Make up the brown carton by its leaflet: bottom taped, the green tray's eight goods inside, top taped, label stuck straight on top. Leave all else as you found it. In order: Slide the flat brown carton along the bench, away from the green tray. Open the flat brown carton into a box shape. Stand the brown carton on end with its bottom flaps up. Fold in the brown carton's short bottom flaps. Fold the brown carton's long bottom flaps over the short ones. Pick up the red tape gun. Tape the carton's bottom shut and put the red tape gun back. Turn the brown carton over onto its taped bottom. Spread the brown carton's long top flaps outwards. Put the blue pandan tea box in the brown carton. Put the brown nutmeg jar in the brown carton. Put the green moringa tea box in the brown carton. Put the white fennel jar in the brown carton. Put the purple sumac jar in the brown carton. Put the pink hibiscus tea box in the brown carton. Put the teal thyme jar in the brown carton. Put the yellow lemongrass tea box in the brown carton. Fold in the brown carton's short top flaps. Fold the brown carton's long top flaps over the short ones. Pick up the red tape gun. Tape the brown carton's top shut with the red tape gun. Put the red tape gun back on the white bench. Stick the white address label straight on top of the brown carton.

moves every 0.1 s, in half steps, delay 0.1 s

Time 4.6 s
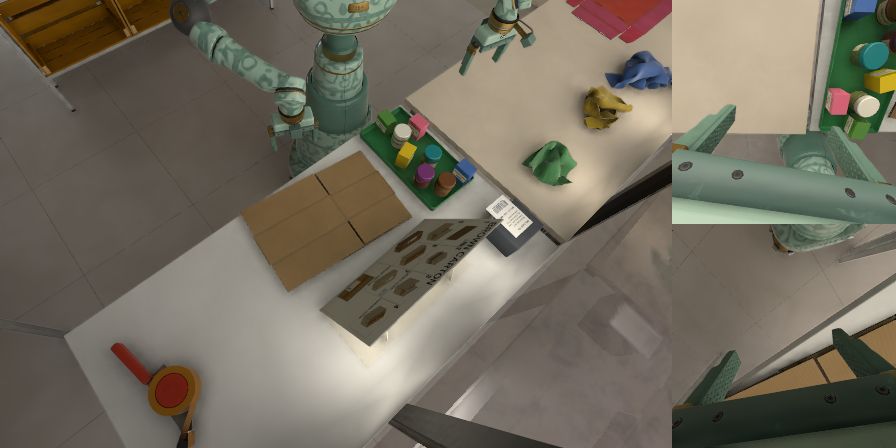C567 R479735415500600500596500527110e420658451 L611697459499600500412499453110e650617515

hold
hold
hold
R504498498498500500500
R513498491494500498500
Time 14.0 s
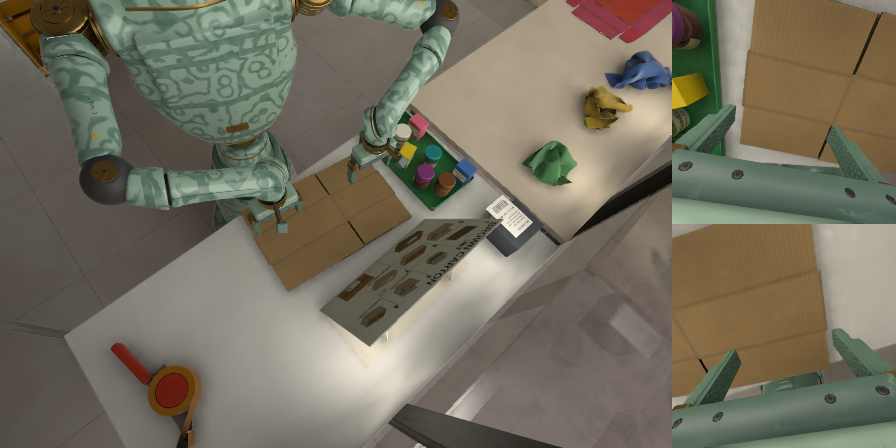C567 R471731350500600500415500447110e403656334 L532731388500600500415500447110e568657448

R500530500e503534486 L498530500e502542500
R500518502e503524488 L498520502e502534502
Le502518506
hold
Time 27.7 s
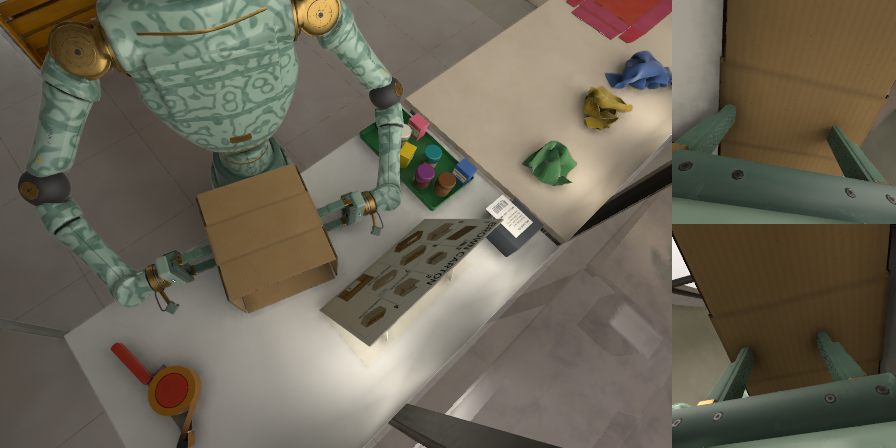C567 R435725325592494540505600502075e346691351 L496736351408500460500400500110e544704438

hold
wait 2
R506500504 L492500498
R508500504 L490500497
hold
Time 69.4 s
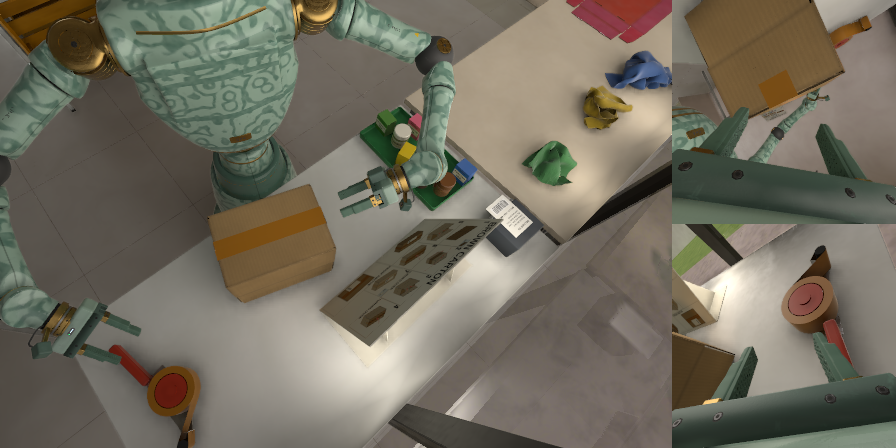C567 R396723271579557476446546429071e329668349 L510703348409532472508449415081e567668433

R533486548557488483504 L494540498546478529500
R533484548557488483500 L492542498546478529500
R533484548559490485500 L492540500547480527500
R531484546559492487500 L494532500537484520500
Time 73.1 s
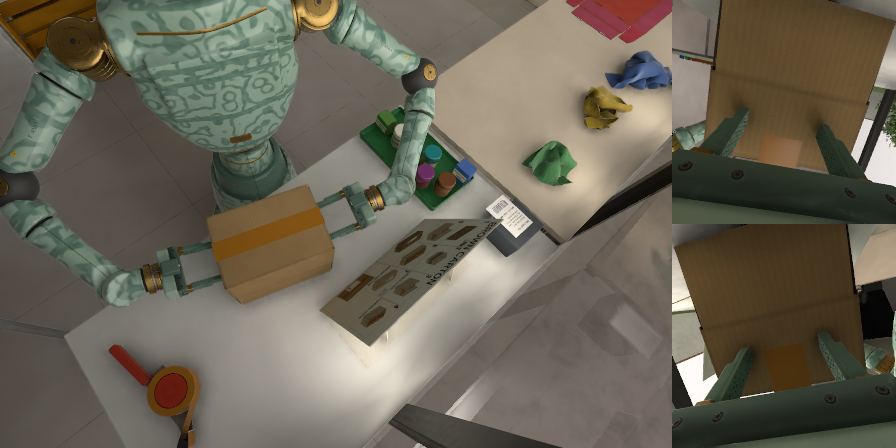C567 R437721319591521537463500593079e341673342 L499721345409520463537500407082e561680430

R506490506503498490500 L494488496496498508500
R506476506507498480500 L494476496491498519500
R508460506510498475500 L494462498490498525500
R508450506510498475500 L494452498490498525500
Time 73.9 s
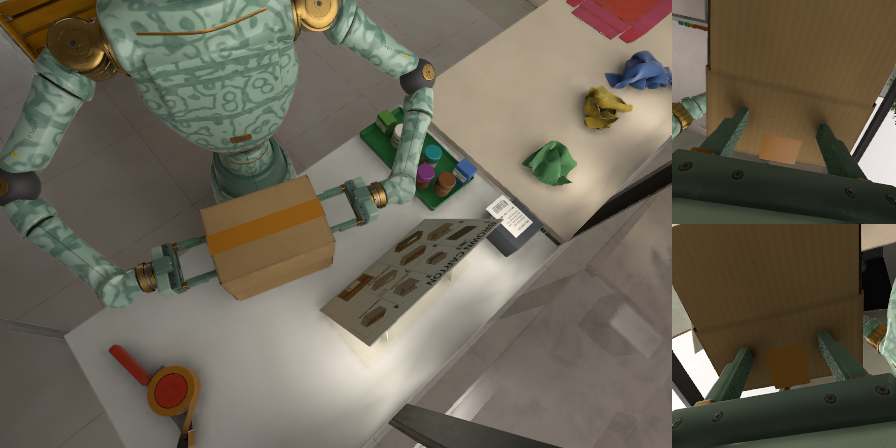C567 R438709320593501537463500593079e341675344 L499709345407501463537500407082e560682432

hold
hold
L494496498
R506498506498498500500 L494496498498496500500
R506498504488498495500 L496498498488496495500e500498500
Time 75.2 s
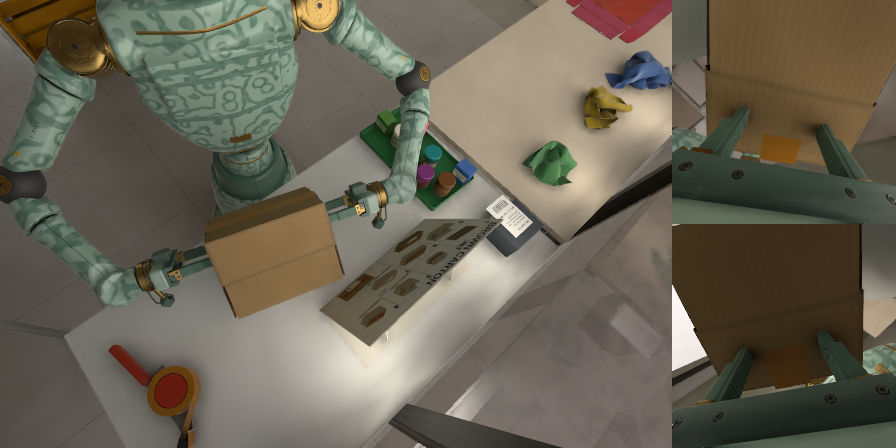C567 R438709320593500537478580556079e340680347 L499709345407501463521420445082e558686434

R506500506406498464500 L496496498408498465500
R506500506408498465500 L494496498408500465500
R504500504406498464500 L494496500406500464500
R506502504406500464500 L494498500408500465500
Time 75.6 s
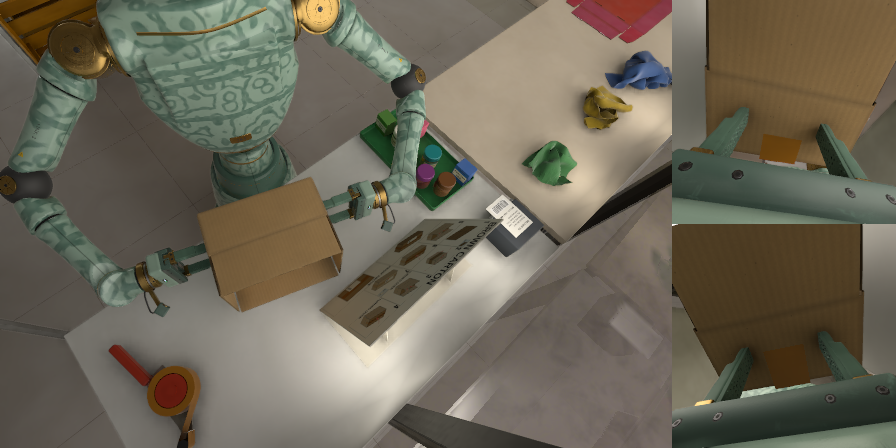C567 R438708320593499537505599490079e340683349 L499709345407501463495401511082e556690435

R506500502408500467500 L494496498408500465500
R506500502408500467500 L494496498408500465500
R506500504408500465500 L494498500408500463500
R504500504412500465500e504510506 L492498500412500465500
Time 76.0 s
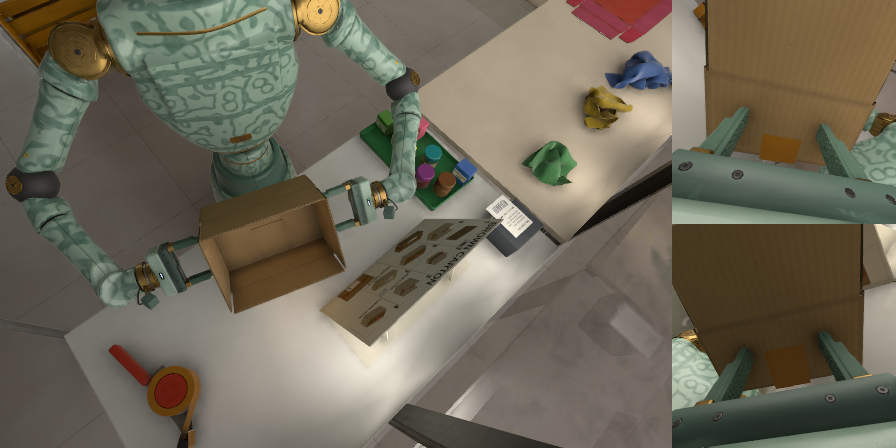C567 R438708320593499538529565430079e341687351 L499709345408501462471435570082e553694437

R504500502420502469500 L492498500420500467500
R506500500439502476500 L494498500439500476500
R506500502461500486500 L494498500463500486500
R506498502480502493500 L494498500482500493500
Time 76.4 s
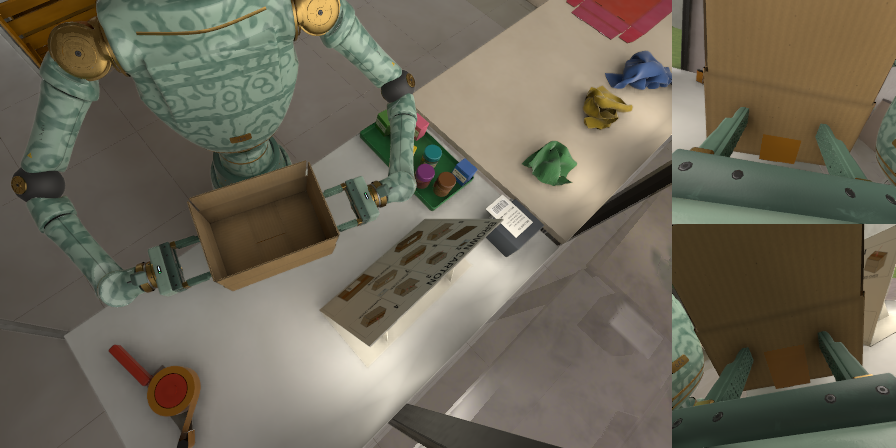C567 R438709320592499539539506408079e342690352 L499709345408500462462495592081e550697437

hold
hold
hold
R512510507498502506500 L502508502502500494500
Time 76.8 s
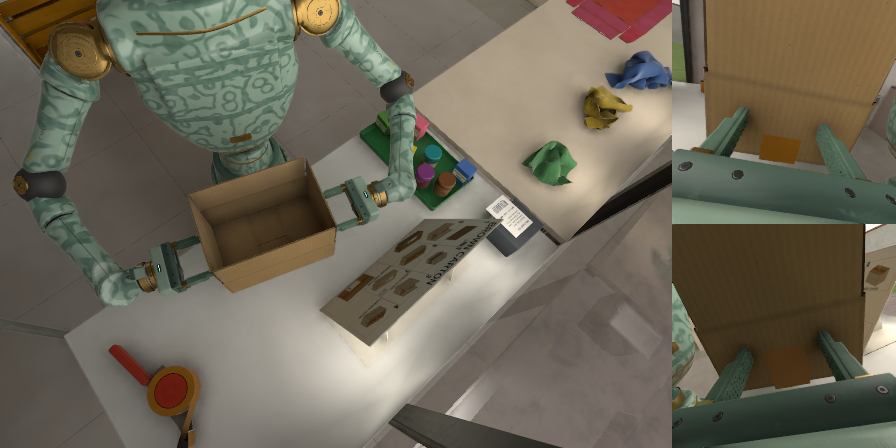C567 R438709320592499539539500408079e342690353 L499709345408501462462500592081e550697437

R517524511493502514500 L510522507505502486500
R523540517491504521500 L517540513507502478500
R529552522488504527500 L523552517510502473500
R531558522488502529500 L527558518512502471500
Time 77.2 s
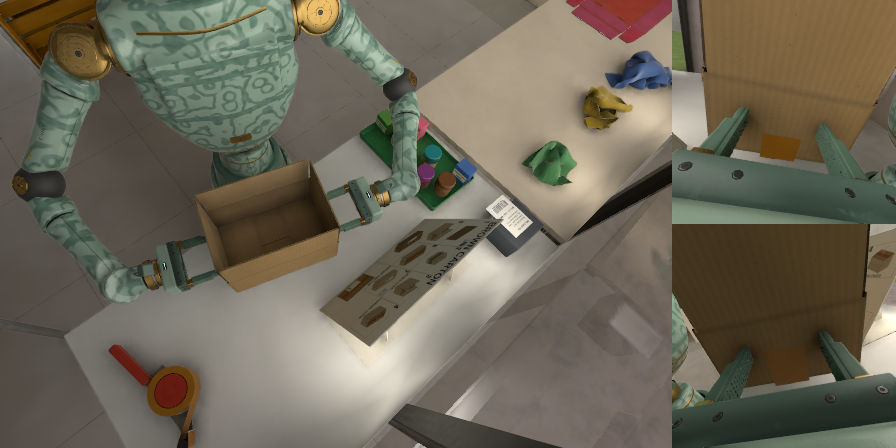C567 R441716322592512537537500407079e342689352 L503716347408513463463500593081e554694439

R531558520488504531500 L527560518512502471500
R525562519488504531500 L521564515512502469500
R519564515488502529500 L515566513512502469500
R515562511490502525500 L510562507510500475500
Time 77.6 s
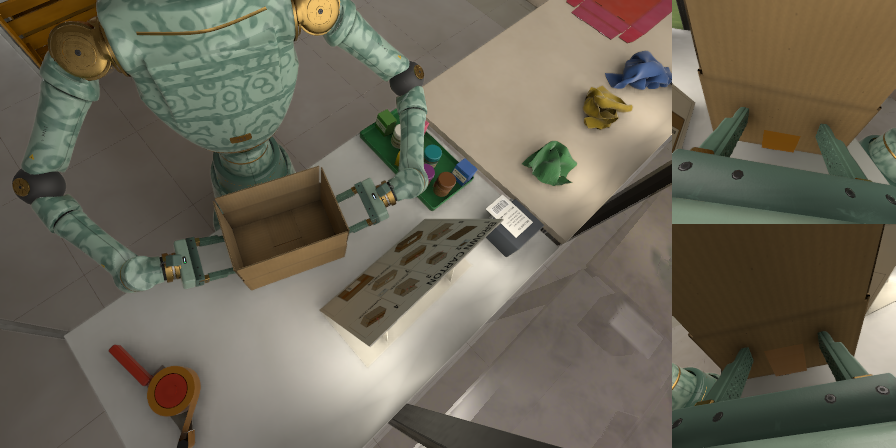C567 R445727326588533534536500407079e343689351 L508727350412534466464500593081e556691439

R512554507493502522500 L506554502507500480500
R508542506495500514500 L502540502507500486500
R506526504496500508500 L498524500502500492500
R504512504 L496512500500500496500
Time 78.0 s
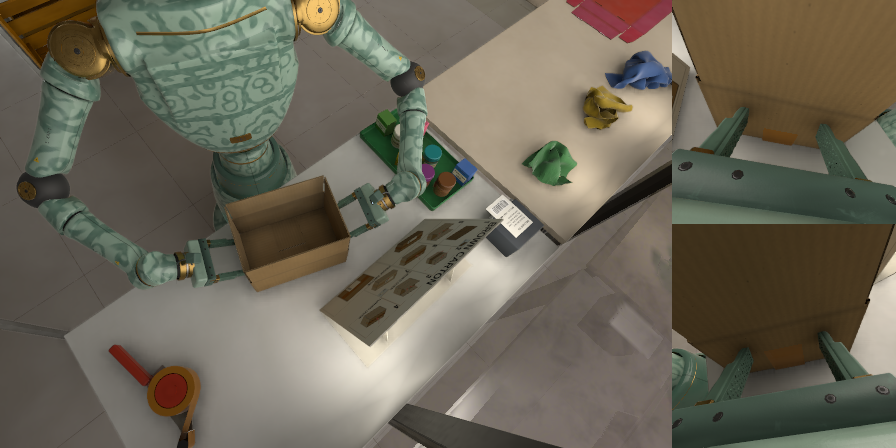C567 R447739327582548531536500407079e346689350 L511739352419549469465500594081e556690437

hold
hold
hold
R492494498 L508496504
R480488493500500500492 L519488509500500500489
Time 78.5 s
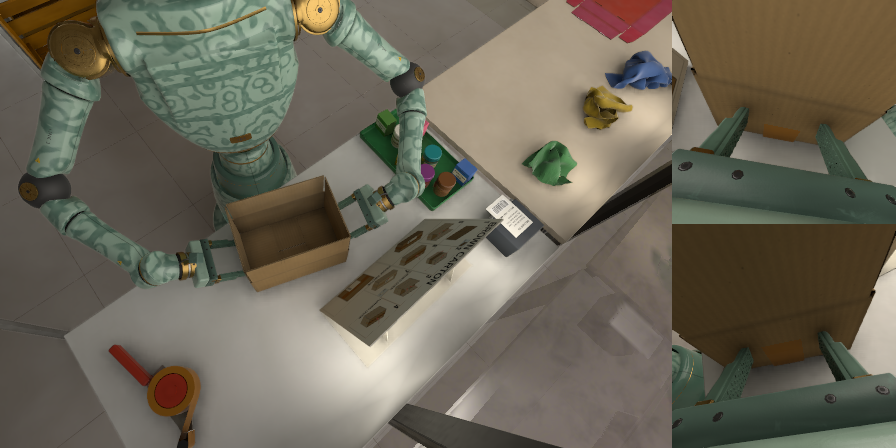C567 R447740327581550531536500407079e345689350 L511740352419550469465500594081e556690438

R473470490498500506500 L529468512502498494500
R473446490495500512483 L527446510505500488472
R480424493493500518500 L518424507507500482500
R492408498493500522482 L508408504509500479483
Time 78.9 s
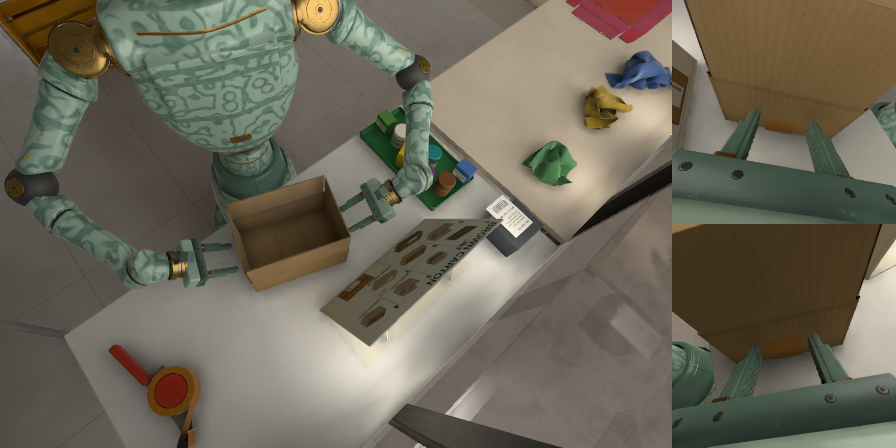C567 R442732325578555530536500407054e340680347 L516732354423556471464500593053e562682441

R496402500492500526500 L504402502509500477500
R498402502490500525483 L500402500510500475483
R505404510490500525500 L492404492510500475500
R517414521490500525492 L483414479509500477491
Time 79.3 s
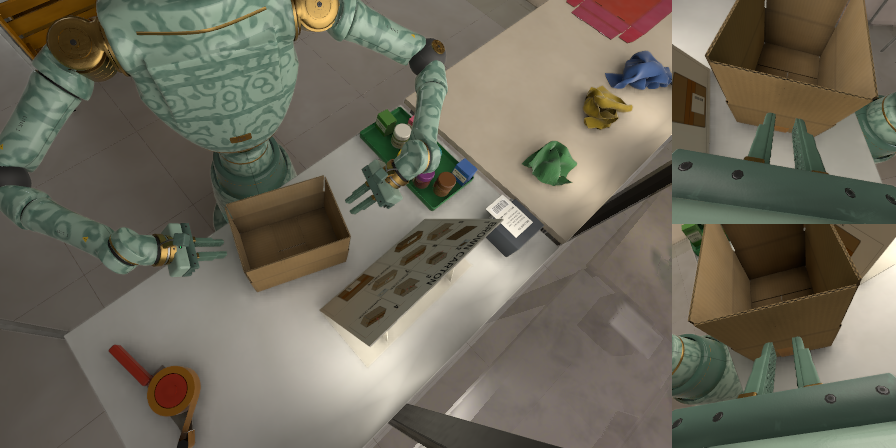C567 R441713325568569526536500407019e338670343 L517713354433570474464500593019e566672439

R537442544493500522500 L463442456509500479500
R556470565495500518496e554476465 L446468435507500482496
R564484576495500516500e570480464 L436484424505502484500
R566488576495500514495 L434488426505500486495
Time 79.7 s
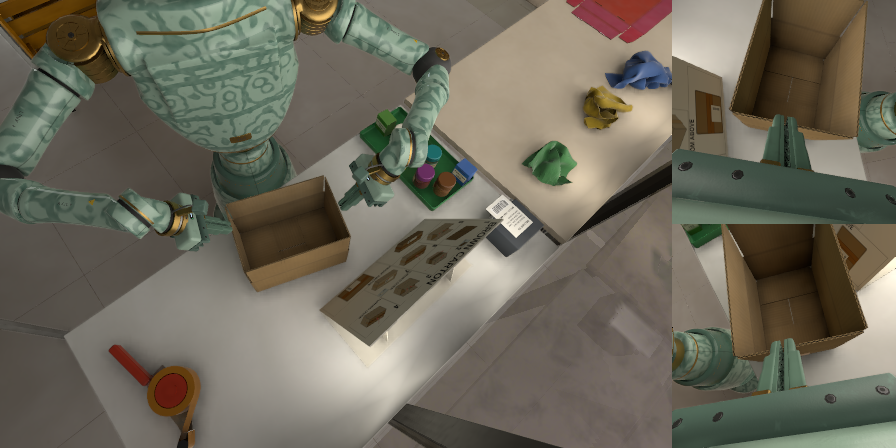C567 R450700336554582521535500407003e350660333 L508700342447582480464500593003e562668417

R572492570495500512500 L426492432505500488500
R581496561498500508500 L419498439502500492500
R583508549 L419508451
R576520539500500500500 L422522463
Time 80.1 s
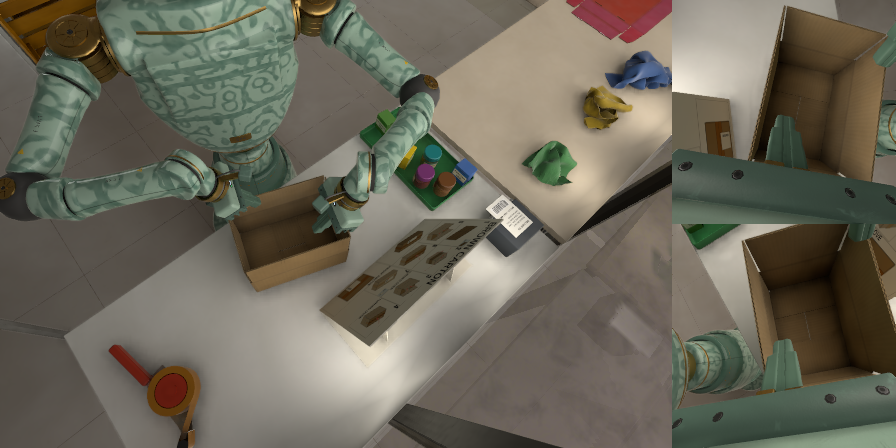C567 R464699350547586518536500407000e366658329 L494699329453587483465499594000e554667401

R549540523 L449540479
R519554513 L479554489
R497544520 L501546482
R486526533 L512528467
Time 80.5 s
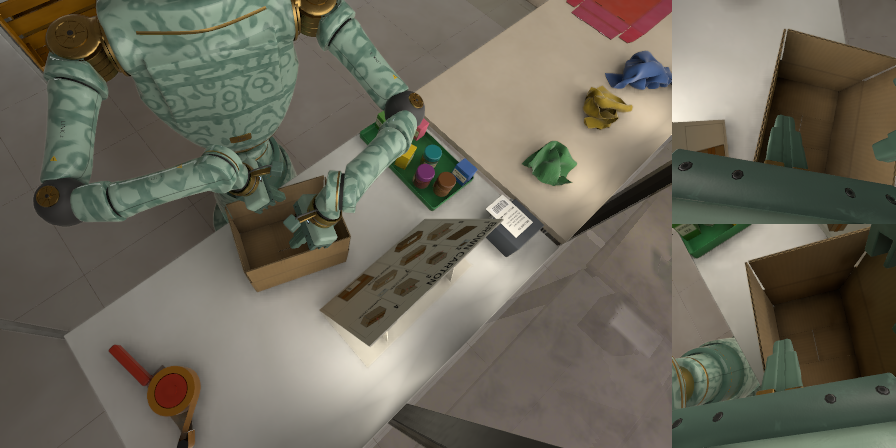C567 R475707356547586518536500407000e379663329 L483707324454587483465500594000e546671394

R481516545 L517516457
R481514551 L519514453
R481520551 L521520451
R481530549 L521528451
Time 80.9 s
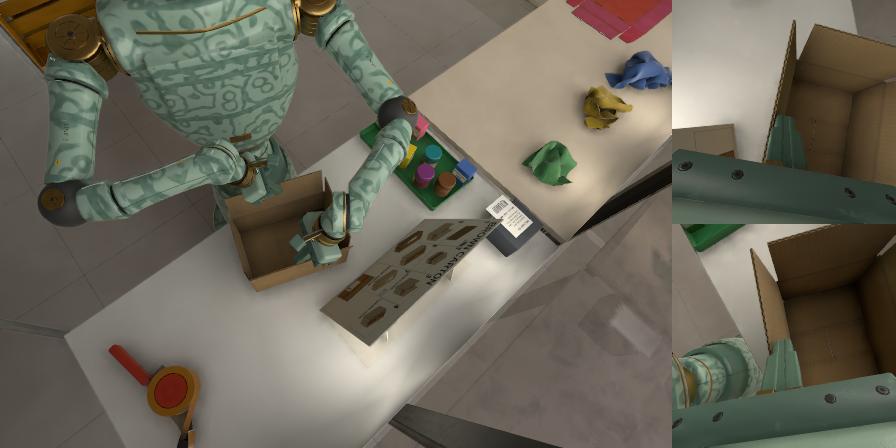C567 R472711365548586517535499406000e377668330 L486711314453586483465499594000e540671388

R481538545 L519538455
R484544541 L516542459
R486542531 L514540469
R491534523 L511532477
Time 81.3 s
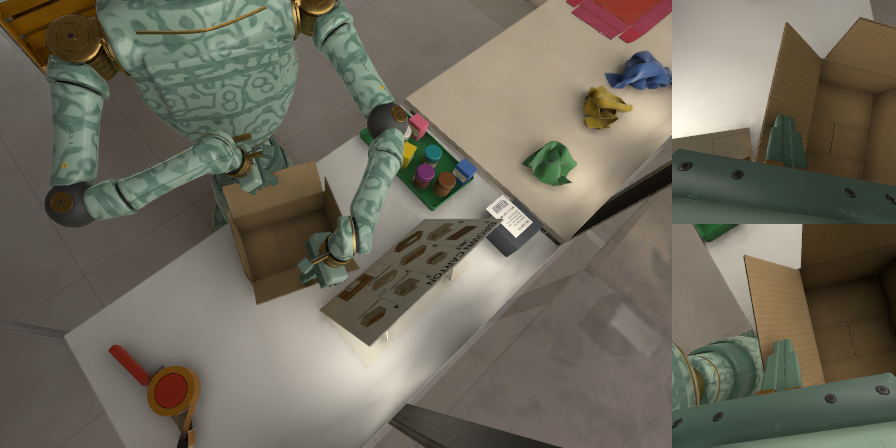C567 R468718374548586517535499406000e377674332 L489719305452586483465499594000e534671384

R493520514 L509518486
hold
hold
hold
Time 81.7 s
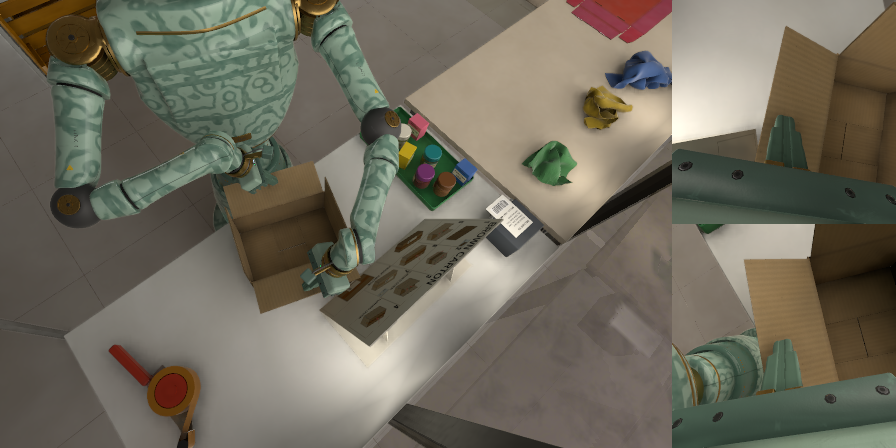C567 R468722376548586517535499406000e376675333 L490722303453586483465499594000e532672383

R498488500 L500484504
R502468492 L497464512
R507442480 L492436526
R510422469500500502510 L490414537500500498510
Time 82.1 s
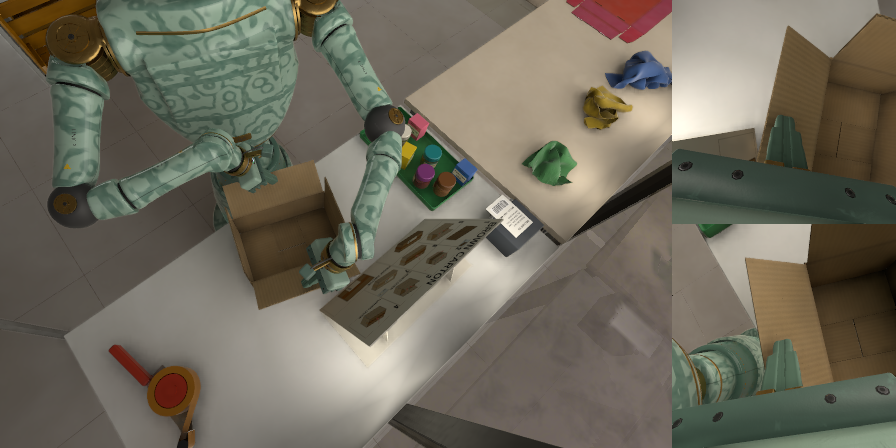C567 R468717374548586518535500406000e377673332 L490717305453587483465499594000e534671384

R507412456500500502506 L499408552500500498507e547472525
R495416450500500504512 L514416561500500496505e550474533
R465436444498500506500 L544438567502500492500
R436456438498500508512 L572456568505500490515
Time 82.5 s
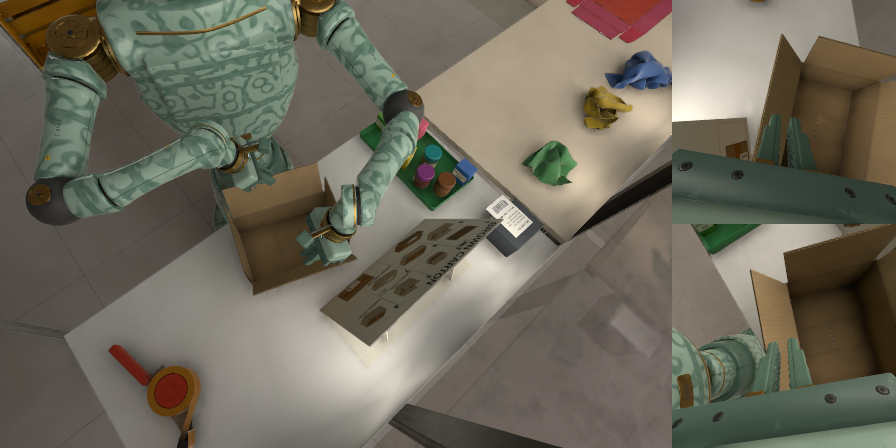C567 R466698363545588517535500406012e373658328 L494698317457588482464501593015e547663392

R422468437497500510500 L582468571507500490500
R417472439495500512510 L586468569507502488511
R417474439495500512500 L586470569507502488500
R417474439495502512507 L580472565505500488504
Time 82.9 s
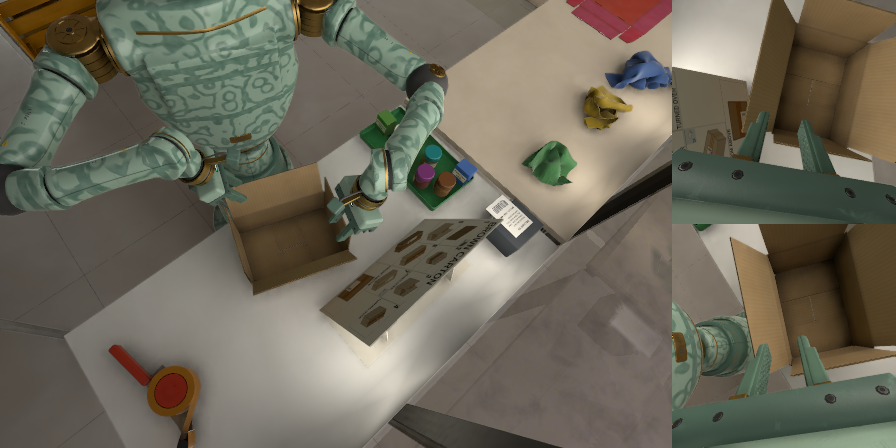C567 R449691349539591514535500406033e356650330 L512691332464592486464500593036e559656405

R415476445499512514500 L561480552504500492500
R413482453505524514500 L540486536504500494500
R420490467511540511500 L521492519
R427498480513552511500
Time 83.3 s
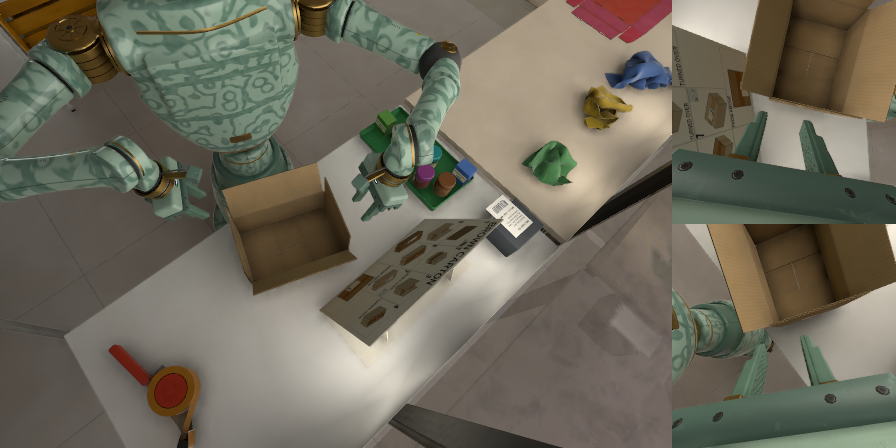C567 R433687339533594512523504403040e344646335 L521688339468594487464500593040e563653412

R431502488515556511500
R435500488516558509500
R434500490516558509500
R434500490516556509500
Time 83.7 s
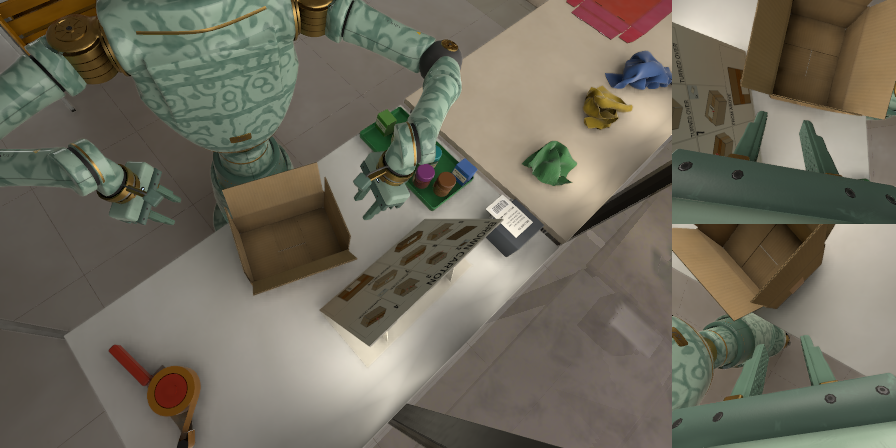C567 R418687336531595509479516403040e331646343 L522688340468594488464500593040e564652413

R434500490516556509500
R434500490516556509500
R434500492517556509500
R434500492517558509500
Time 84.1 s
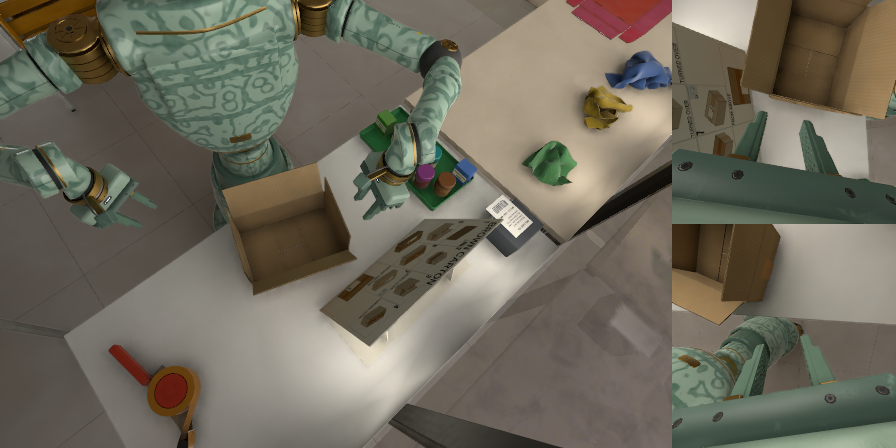C567 R403687333528596508440524424040e321645352 L522688340468594488464500593040e564652413

R436500490516556509500
R438500490514554509500
R448500493512544509500
R464498496510530507500
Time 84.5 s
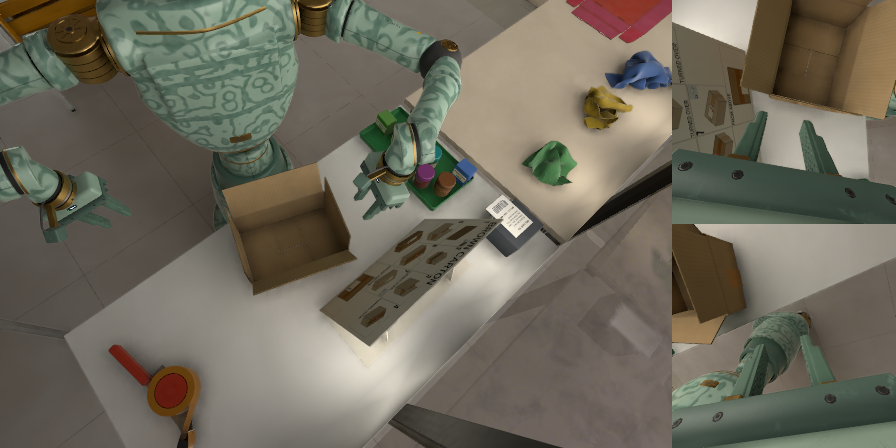C567 R389687331525596508412526461040e312644363 L522688340468594488464500593040e564652413

R482498499506516502500
R496500500
R500500500
hold
B500499501
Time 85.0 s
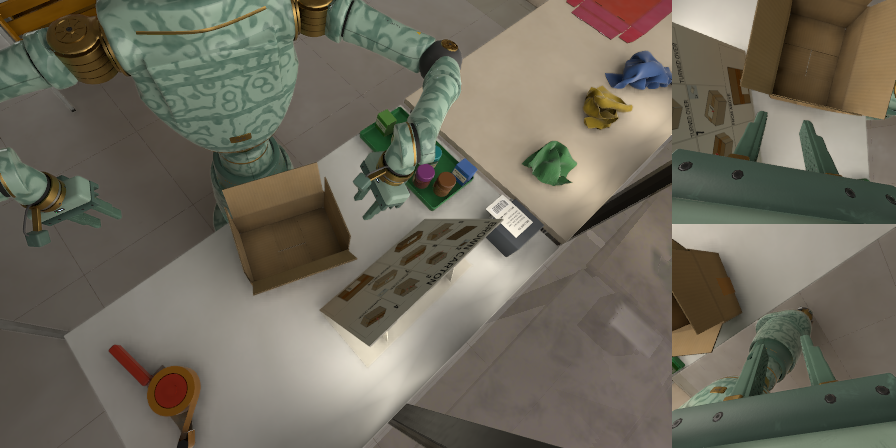C567 R386687331525596509409526469040e312644365 L522688340468594488464500593040e564652413

B499494511
B496486528
B495478544
B494474551
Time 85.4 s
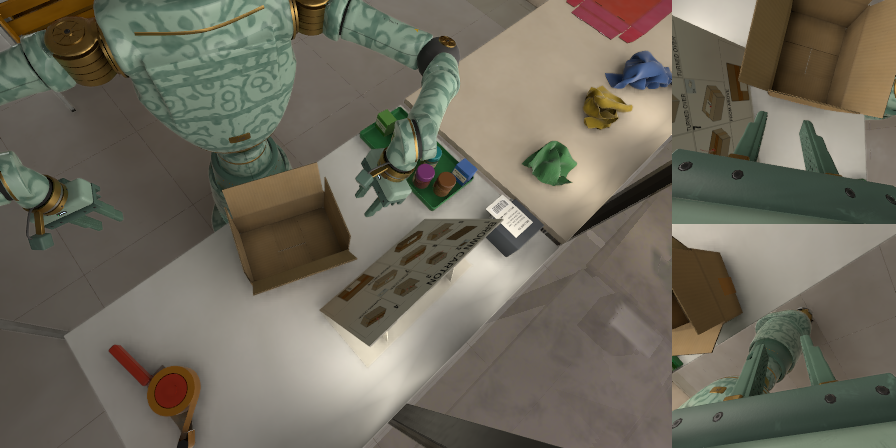C567 R389687328524597510411526463040e312644355 L523688345469594486459500591040e560652422

B494475548
B496482535
B498491517
hold
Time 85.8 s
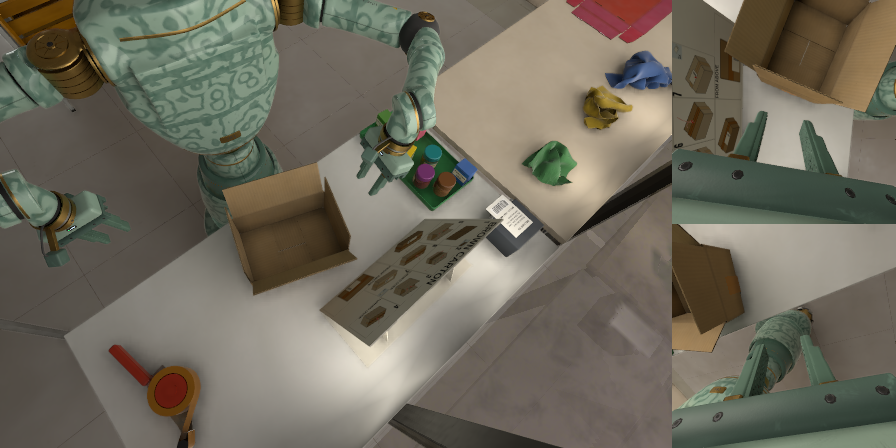C567 R393687323523596513416526453040e314644343 L524687355471594482448500586040e554652434

hold
hold
hold
L514502509502488500500
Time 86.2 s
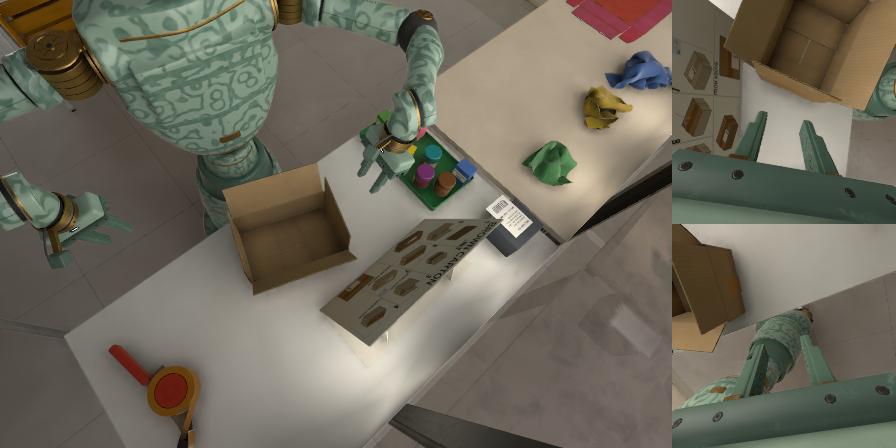C567 R394687322523597513416526452040e314644342 L525688356471594482448500585040e553652435

L531504518502476498506
L550508529504460498500
L564510536506448498508
L572512538506442496500
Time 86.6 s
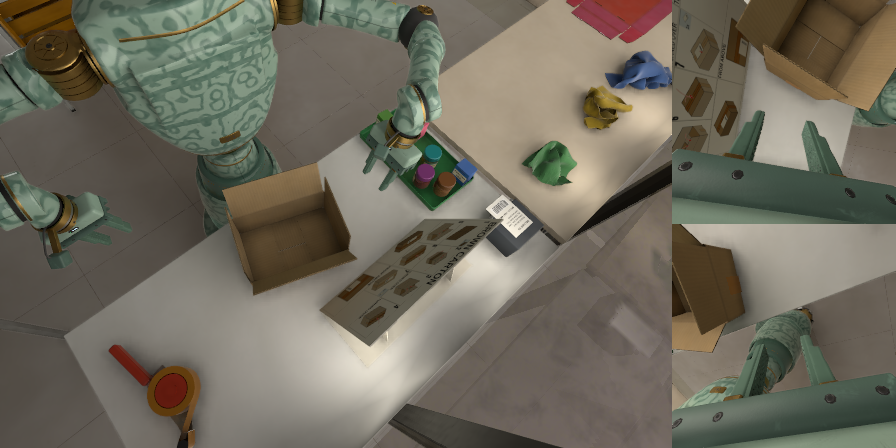C567 R393687322523596513416526452040e314644342 L533689360477595479430498571051e555653444

L572512540506440496504
L572510540506442496500
L572512540508442496504
L574514540508442496500
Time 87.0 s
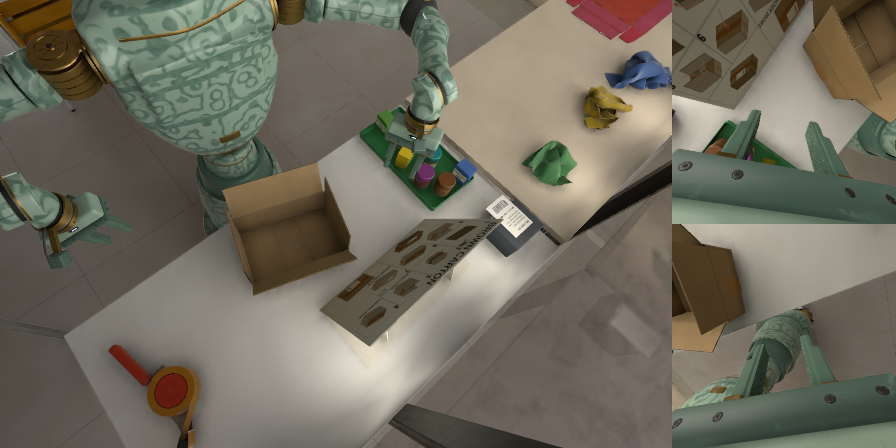C567 R393687322523596513416526452040e314644342 L547691368488596476408498538055e555652452

L576516543506442498503
L580522545506444498500
L583530547506446498500
L583538547506452498500
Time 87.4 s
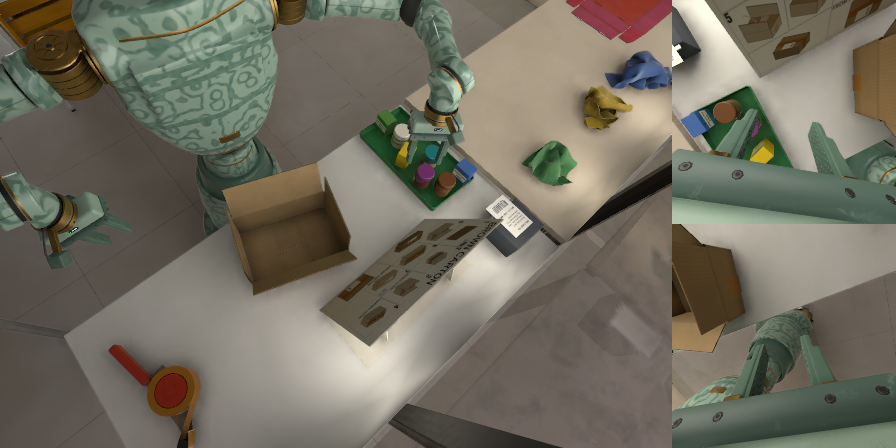C567 R393687322523596513416526452040e314644342 L564695377499598478400498495062e555652460

L581544547506460498500
L579548547504468500500
L580550545502470500500
L578552545502472500500
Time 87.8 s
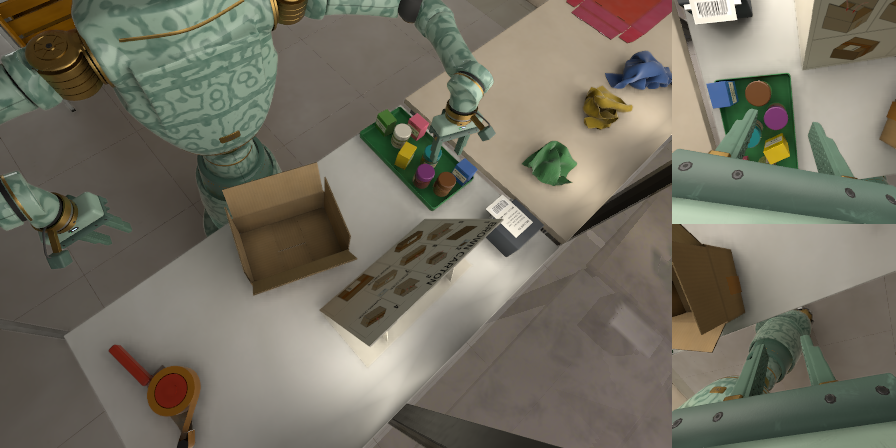C567 R393687322523596513416526452040e314644342 L582705387505598483407499464062e554653465

L578552543504472500500
L576550541504472500500
L570548538502474500500
L552536531502482500500
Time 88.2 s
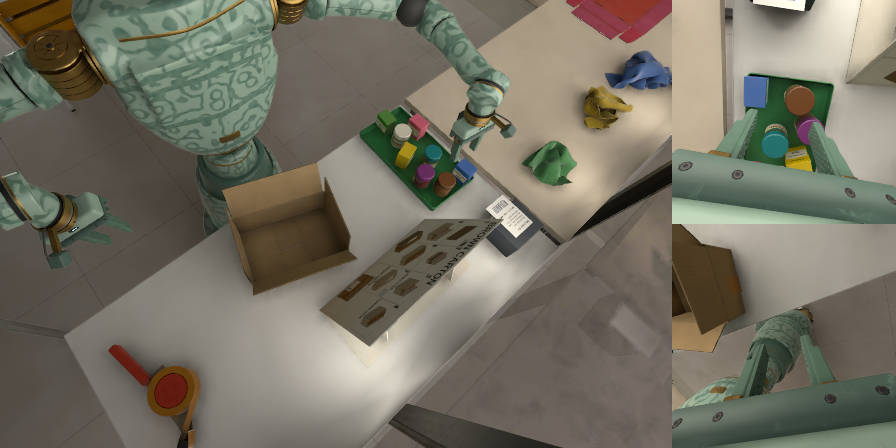C567 R393687322523596513416526452040e314644342 L601718398508599488419499442062e554657463

L533522520502488500500
L516508507
L504502500
hold
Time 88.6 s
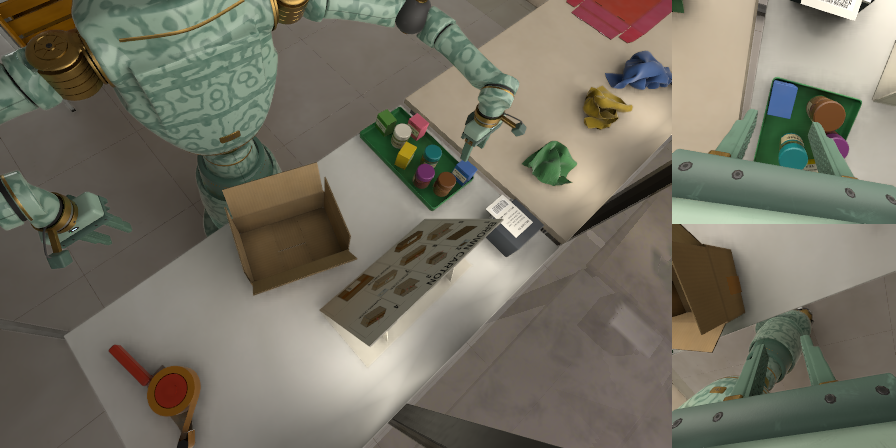C567 R393687322523596513416526452040e314644342 L607722402508599489423499436062e554659461

hold
L504514498
L510532495
L514548493
